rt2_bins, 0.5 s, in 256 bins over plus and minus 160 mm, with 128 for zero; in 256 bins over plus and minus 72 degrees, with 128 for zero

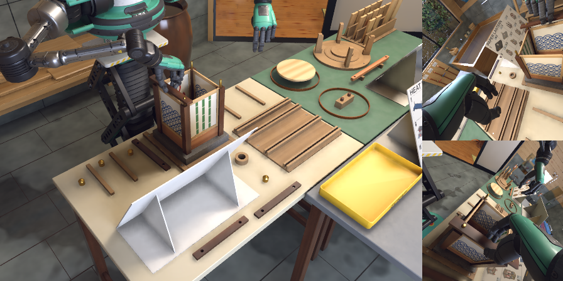R 383 -81 277, 4 4 -100, -4 100 4, 17, tips 15 26 125, 24 58 126, 6 57 125, -10 43 56, -22 42 51. L 435 254 322, 0 0 -100, -76 65 0, 24, tips 15 -27 124, 24 -66 126, 6 -66 125, -10 -41 66, -22 -39 60. Base. Camera 1241 -667 980, -55 49 -67, 66 75 1

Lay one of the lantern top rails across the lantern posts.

0 128 128 118 128 128 128 249 128 128 128 128 128 128 128 128 128 128 128 128 128 128 128 128 128 128 128 128 128 194 128 128 128 128 128 128 128 128 128 128 128 128 128 128 128 128 128 128
